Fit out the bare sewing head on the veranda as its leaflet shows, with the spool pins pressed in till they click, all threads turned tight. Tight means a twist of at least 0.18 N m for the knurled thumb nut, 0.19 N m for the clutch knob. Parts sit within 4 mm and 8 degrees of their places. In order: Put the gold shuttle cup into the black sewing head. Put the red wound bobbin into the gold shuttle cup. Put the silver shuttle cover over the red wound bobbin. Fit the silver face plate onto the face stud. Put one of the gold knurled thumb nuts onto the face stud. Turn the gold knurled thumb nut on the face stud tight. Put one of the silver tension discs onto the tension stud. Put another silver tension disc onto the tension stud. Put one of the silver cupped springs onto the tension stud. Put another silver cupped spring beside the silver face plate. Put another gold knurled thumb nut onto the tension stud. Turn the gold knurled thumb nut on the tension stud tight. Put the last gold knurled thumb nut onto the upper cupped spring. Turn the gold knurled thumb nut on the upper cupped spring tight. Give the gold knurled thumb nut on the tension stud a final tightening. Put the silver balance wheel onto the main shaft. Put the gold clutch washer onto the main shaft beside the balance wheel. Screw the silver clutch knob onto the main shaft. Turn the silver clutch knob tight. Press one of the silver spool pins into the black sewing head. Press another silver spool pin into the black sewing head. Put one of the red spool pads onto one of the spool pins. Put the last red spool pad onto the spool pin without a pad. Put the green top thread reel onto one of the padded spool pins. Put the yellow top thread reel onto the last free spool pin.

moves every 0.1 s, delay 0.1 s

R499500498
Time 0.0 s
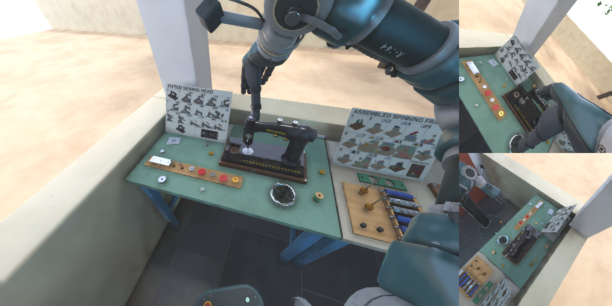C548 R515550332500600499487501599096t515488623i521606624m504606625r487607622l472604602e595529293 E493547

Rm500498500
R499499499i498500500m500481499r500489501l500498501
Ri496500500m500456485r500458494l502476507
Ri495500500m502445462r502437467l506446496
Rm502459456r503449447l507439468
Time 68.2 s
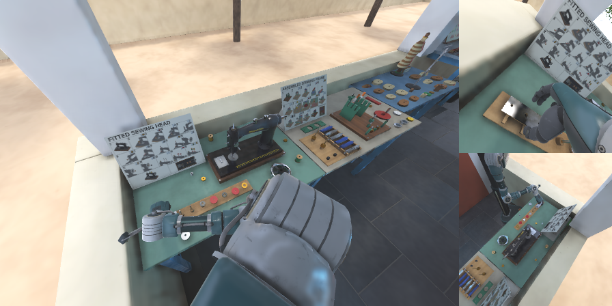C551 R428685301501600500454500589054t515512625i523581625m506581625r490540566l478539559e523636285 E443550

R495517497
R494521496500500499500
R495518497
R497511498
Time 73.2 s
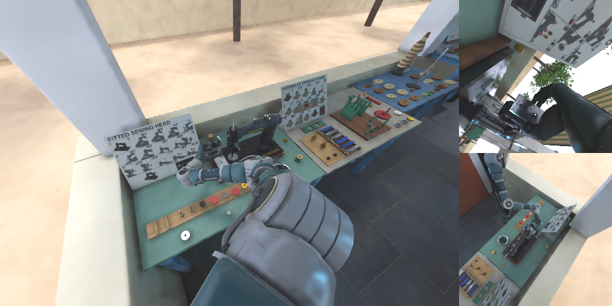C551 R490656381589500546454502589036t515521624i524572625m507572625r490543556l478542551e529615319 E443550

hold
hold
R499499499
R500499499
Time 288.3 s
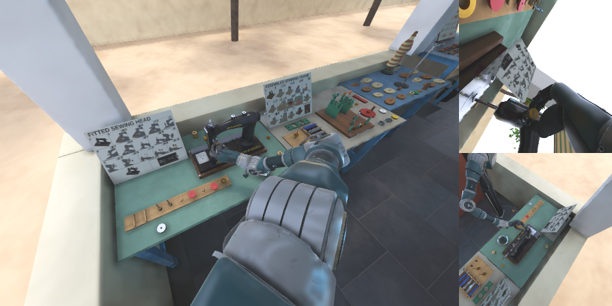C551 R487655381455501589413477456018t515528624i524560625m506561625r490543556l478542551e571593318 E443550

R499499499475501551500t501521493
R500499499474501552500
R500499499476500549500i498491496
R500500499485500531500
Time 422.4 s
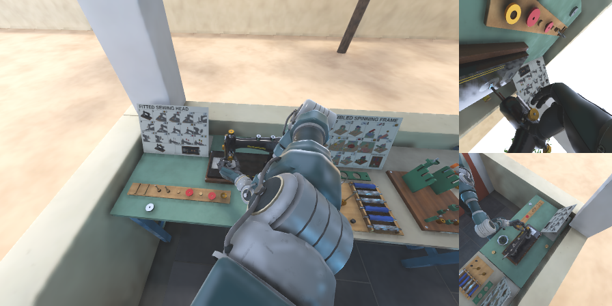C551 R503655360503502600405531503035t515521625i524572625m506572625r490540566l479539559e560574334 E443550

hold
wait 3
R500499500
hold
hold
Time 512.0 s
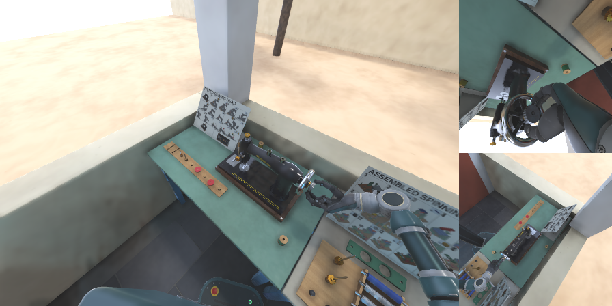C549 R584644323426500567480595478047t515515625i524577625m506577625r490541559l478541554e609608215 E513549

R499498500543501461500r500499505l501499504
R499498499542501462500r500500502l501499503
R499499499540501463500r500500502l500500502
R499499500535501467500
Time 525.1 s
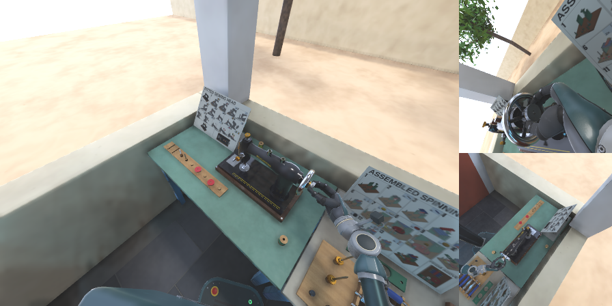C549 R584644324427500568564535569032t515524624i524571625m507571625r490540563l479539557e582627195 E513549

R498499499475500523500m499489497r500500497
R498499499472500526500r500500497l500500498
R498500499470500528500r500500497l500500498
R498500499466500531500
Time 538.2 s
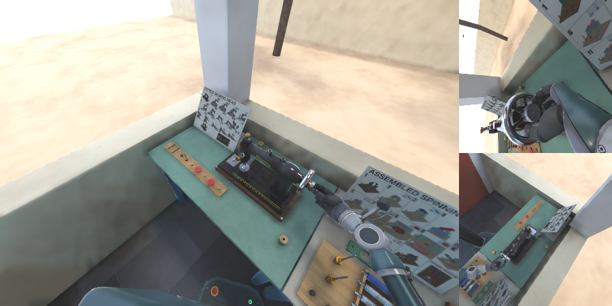C549 R584644324426501568553563557047t515516624i524577625m507578625r490540566l478539559e597617195 E513549

Rt500505500i500495500m500495500
hold
R498498500494500506500t500505500i500495500m500495500
R499499500483500516500t500504500i500495500m500495500
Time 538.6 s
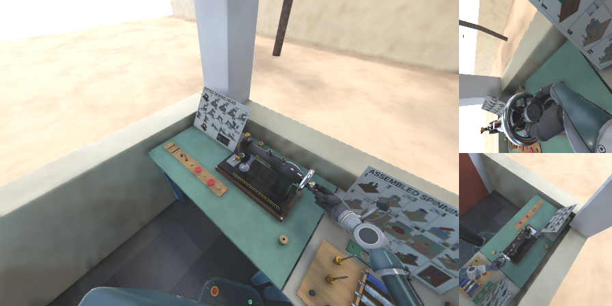C549 R584644324427500568552564556039t515520624i524574625m507574625r490540566l478539559e597617196 E513549

R499499500472500526500t500504500i499500500m499500500
R499500500464500533500t500504500m500501500
R499499499469500528500t501504499i499497499m500498499
R499499499484500515500t502514497i499491498m500492498r500500498l501500498
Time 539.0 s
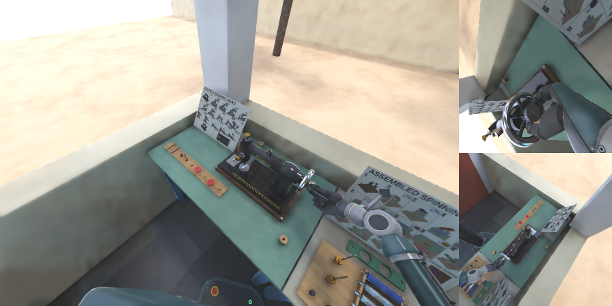C549 R584644324427500568521595523036t514522625i523573626m506573625r490540566l478539559e606610202 E513549

Rt503523493i499486497m499488496r500500497
Rt503525492i499486497m499488496l501501497
R499499499t503525493m500489497r500500497
R499499499494500505500i498486497r500500497l500500498
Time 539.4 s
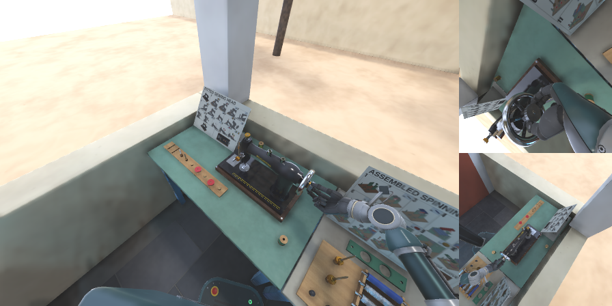C549 R584644324427500568514598515031t514524624i524571625m506570624r490540563l479540556e608608205 E513549

R499500499483500516500l500500498
R499500500481500518500r500500497l500500498
R499499499489499510500
Rt509525493i498488497m499489496r500501497l500501498
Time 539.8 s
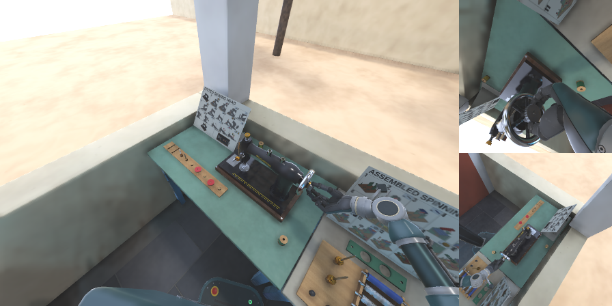C549 R584644324427500568496600496031t509524624i524570625m507570625r490540560l479540554e609607209 E513549

hold
hold
R498500499492500508500t510531490i498485496m499486495r500501499l500501498
R498500499486500513500t510532488i497484495m499485494
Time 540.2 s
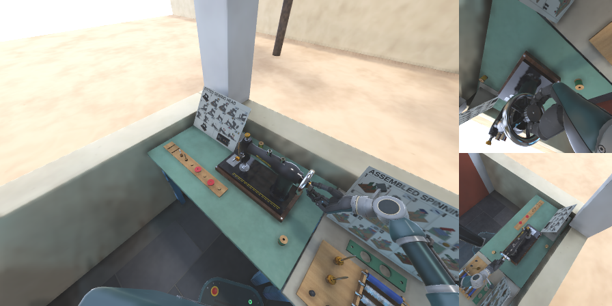C549 R584644324426500567495600494031t511524624i524570625m506570625r490541557l478541552e609607210 E513549

R499500499489500510500t511535487i497481495m499483494
Rr499501499
hold
R499499499499500501500
hold
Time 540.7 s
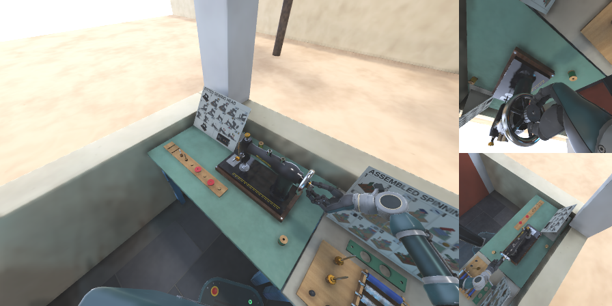C549 R584644324426500568484597482030t510524624i524569626m506569625r490542556l478542551e610607214 E513549

Rt513535487r500501500
Rt511527492i497486496m500488496
Rt504509499i499495499m500496499
R499500499t500499500i500501500m500501500r500499500
Rt500499500i500501500
R499499498t500499500i500502500m500502500
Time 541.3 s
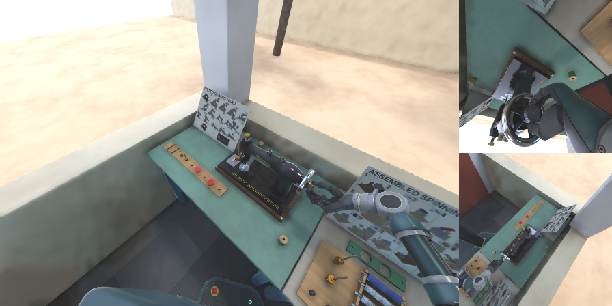C549 R584644324426500567483597481033t509522624i525570626m506570625r490542556l478542551e610607214 E513549

R501499498t501499500i500502500m500502500
R502499497t502495500i500506500m500505500r500500501l500499501
R504499495t504491500i500509500m500509500r500498503
R505499493t504493500i499507500m500507500r500499506l501498505
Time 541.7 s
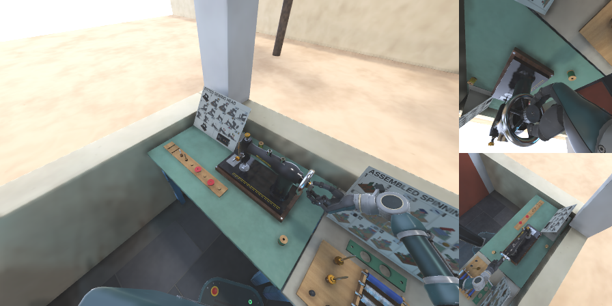C549 R584644324426500568483597481038t510520624i525573626m506573625r490542556l478542551e610607214 E513549

R503499495t503497500i499503500l501499504
Rr500500503l501499506
R499499499t501501500r500500502
Rr500500502l501499503
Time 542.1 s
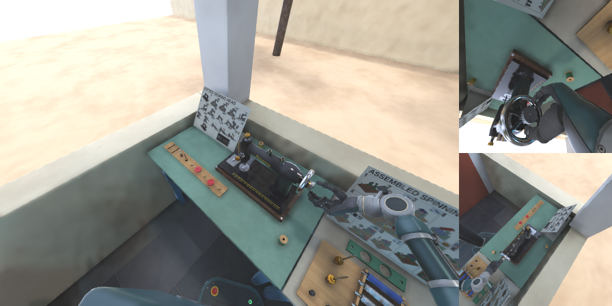C549 R586644322426500568483597481051t514513624i524580626m506580625r490541562l479540556e610606213 E513549

Rr500500502l500500502
Rr500500502l500500501
R502499496r500500502l500500501
R509499489
R511496484
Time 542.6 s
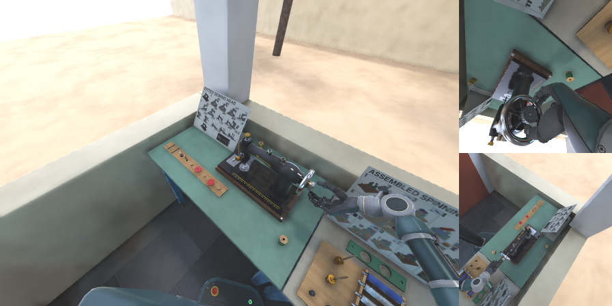C549 R587644321426500567483597481050t514514624i524579626m506580625r490540565l479539559e611606212 E513549

R508491484
R498482487
R487473490
R479469493
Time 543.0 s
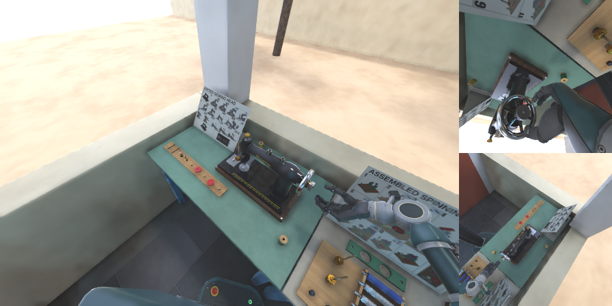C549 R589639315426500568483597481050t515514624i524579626m506580625r490540566l479539560e613600205 E513549

R476471496
R476473496e507485493
R477473493
R480474491
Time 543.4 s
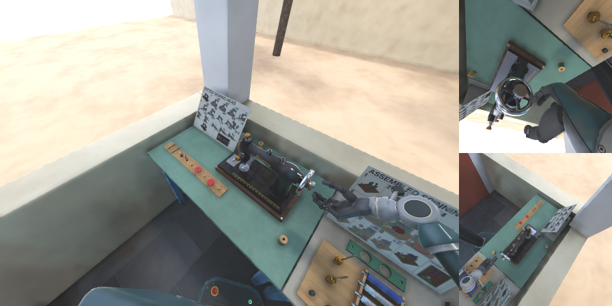C549 R580627313427500568483597481050t515514624i524579626m506580625r490540566l479539560e617593202 E513549

R484476492
R489483494
R494492497
hold
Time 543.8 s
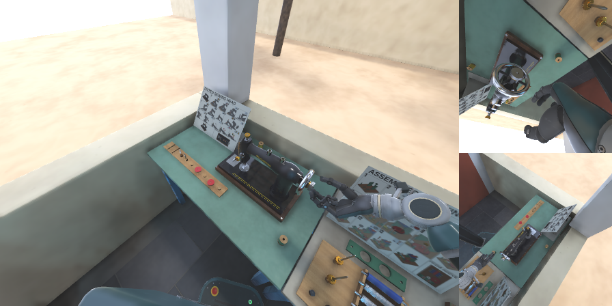C549 R575619311427500568483597481050t515514624i524579626m506580625r490540566l479539560e618589200 E513549

hold
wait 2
Rt501499500i500501500m500499500
Rt500494501i498508501m499488495
Rt500485501i495517501m499471479
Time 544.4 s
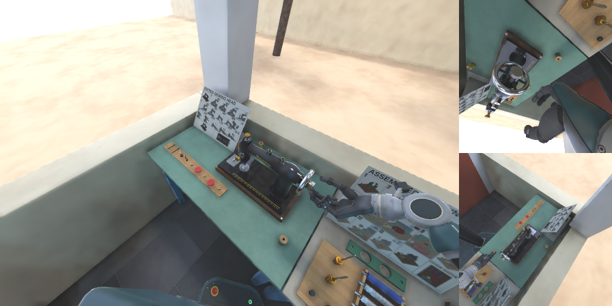C549 R575618311427500568483597481050t515514624i524580626m506580625r490540566l479539560e618589200 E513549

Rt500479500i494521499m500467460
Rt501480498i494517497m500480462
Rm501494474
Rm501499489
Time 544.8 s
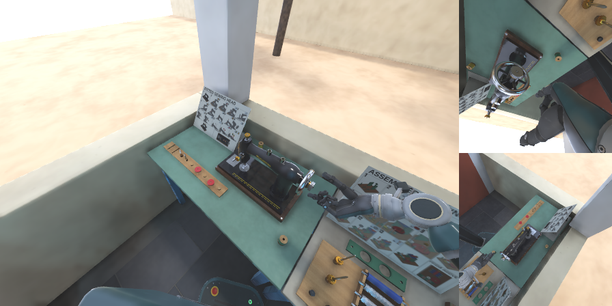C549 R575618311427500568483597481069t515490624i517603625m506545584r490540566l479539560e618589200 E513549

Ri499502499m500498493
hold
hold
B500501500
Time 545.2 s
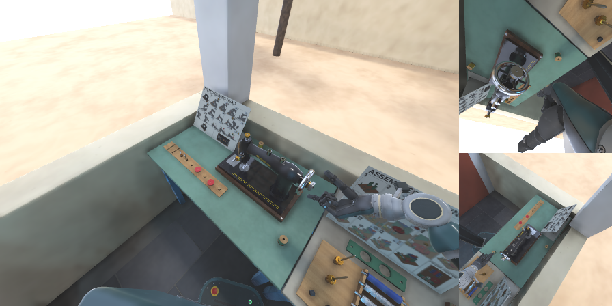C549 R575618311427500568483597481070t516488623i515603625m506543575r490540566l479539560e618589200 E513549

B502505500
B505514500
B509524500
B512534500
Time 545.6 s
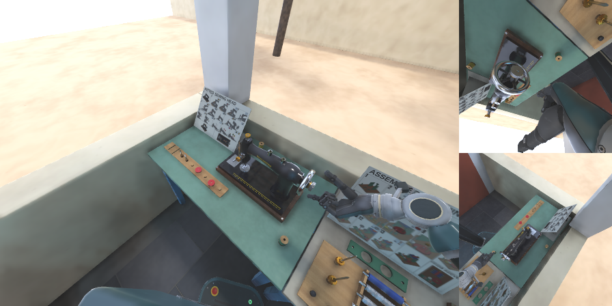C549 R574619311426500568482597481070t516488623i515602625m506543574r490540566l479539560e616589202 E513549

B515542500
B517550499
B519556499
B521561499
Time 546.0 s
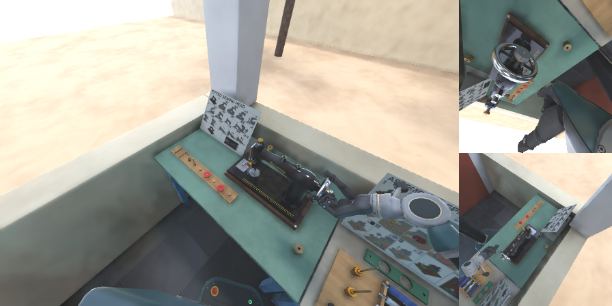C549 R574618311426500568483597481070t516488623i515602625m506543574r490540566l479539560e618589201 E513549

B523564500
B524566500
B524567499
B523567499
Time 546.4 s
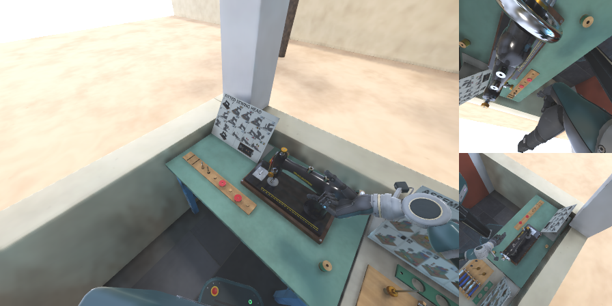C549 R575618311426500568483597481070t516488623i515602625m506543574r490540566l479539560e618589200 E513549

B522565499
B521561500
B520556500
B518551500
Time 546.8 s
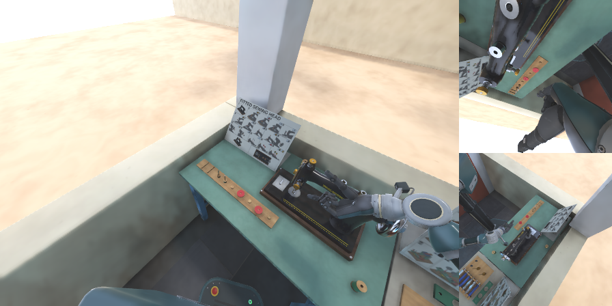C549 R575618311427500568483597481070t516488623i515602625m506543574r490540566l479539560e619589200 E513549

B515544499
B512535499
B509526500
B506517500
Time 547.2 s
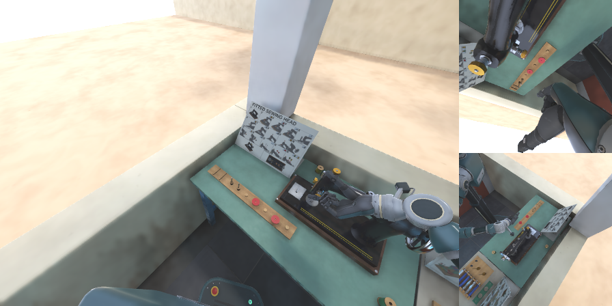C549 R576618310427500568483597481070t516488623i515602625m506543574r490540566l479539560e618589200 E513549

B503508500
hold
hold
hold
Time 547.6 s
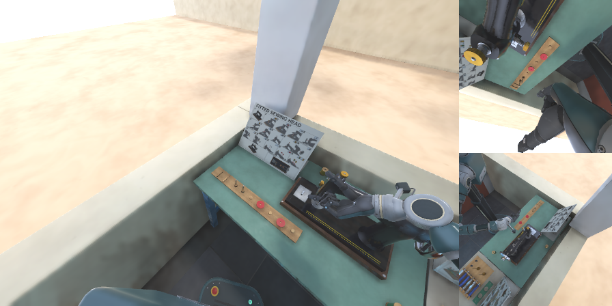C549 R576618310427500568483597481070t516488623i515602625m506543574r490540566l479539560e619589199 E513549

hold
hold
hold
hold
